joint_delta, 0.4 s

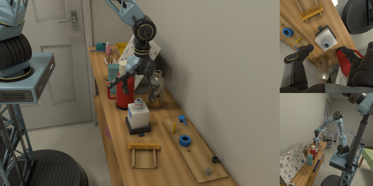R joints 36 23 30 119 -16 43 -147, 592 -104 187, -2 0 -100, -88 48 2, 90, tips 0 -55 178, 30 125 157, 0 59 180, -30 123 159. Torso joints 494. Base. Camera 500 -932 714, 10 84 -53, 100 -9 4

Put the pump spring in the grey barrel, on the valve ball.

R500500500500500500500562t500462498i500499500m500532498r500502498 B500500500
